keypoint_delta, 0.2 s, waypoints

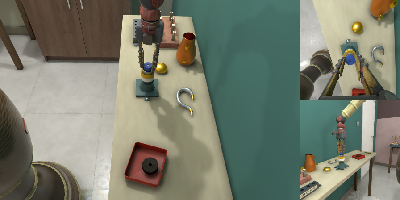R 20 653 711, 0 100 0, 99 0 -15, 33. Camera 799, 3 78 63, 100 -4 0

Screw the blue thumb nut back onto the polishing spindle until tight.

R501500499515499521481500480
